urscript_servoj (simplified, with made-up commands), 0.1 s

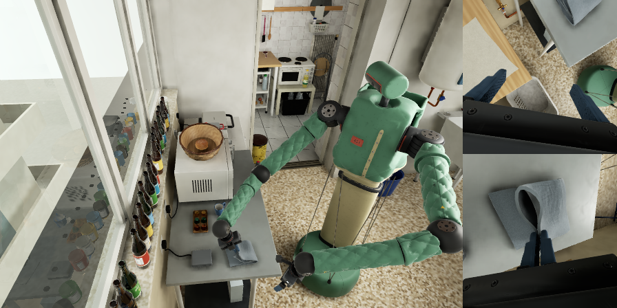R joints 42 26 -29 69 57 -111 -32, 862 -309 86, -30 24 -92, -72 58 39, 5. L joints 88 23 -111 78 107 -53 -41, 893 -16 178, 0 -34 -94, -100 -1 1, 110. Torso joints 922. Camera 1555 211 1379, -62 -50 -61, -64 77 1
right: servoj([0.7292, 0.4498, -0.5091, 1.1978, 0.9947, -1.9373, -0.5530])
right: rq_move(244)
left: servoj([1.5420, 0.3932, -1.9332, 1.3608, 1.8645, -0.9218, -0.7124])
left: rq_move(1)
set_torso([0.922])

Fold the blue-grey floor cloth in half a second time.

right: servoj([0.7303, 0.4482, -0.5091, 1.1926, 0.9949, -1.9379, -0.5559])
right: rq_move(255)
left: servoj([1.5400, 0.3918, -1.9320, 1.3563, 1.8662, -0.9233, -0.7153])
